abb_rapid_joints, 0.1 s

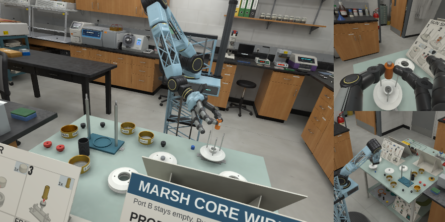R joints 41 43 48 132 112 35 -89, 661 218 210, 47 81 -35, 87 -50 0, 16, tips 0 -21 175, 30 94 176, 0 18 177, -30 95 176. Torso joints 518. Base. Camera 1526 151 619, -89 -17 -43, -24 96 11
MoveAbsJ [41.5,43.4,47.7,131.9,112.1,35.4,-88.8], vmax, fine, tool0;
g_MoveTo 16.2;
Set_thumb [0.0,-21.1,175.2];
Set_index [30.3,94.2,176.2];
Set_middle [0.0,18.4,177.1];
Set_ring [-30.3,95.4,175.8];
Set_torso [517.5];
Set_base [0.0,0.0,0.0];

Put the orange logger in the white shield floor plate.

MoveAbsJ [40.1,44.4,46.7,131.6,113.7,35.7,-90.7], vmax, fine, tool0;
g_MoveTo 1.7;
Set_thumb [0.0,-10.7,171.4];
Set_index [30.3,94.2,176.0];
Set_middle [0.0,3.0,171.1];
Set_ring [-30.3,96.0,176.0];
Set_base [-0.1,0.0,0.0];
